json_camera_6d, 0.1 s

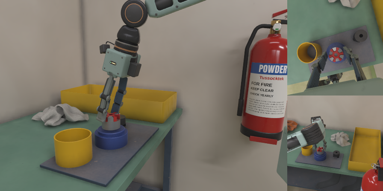R -101 47 605, -28 91 31, 40 -18 90, 63. Camera 284, 2 -98 -21
{"arm": {"position": [-0.101, 0.047, 0.605], "rotation": [-0.873, -0.379, 0.308, 0.397, -0.184, 0.899], "gripper": 0.063}}

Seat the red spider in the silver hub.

{"arm": {"position": [-0.100, 0.035, 0.603], "rotation": [-0.872, -0.377, 0.311, 0.399, -0.182, 0.899], "gripper": 0.073}}
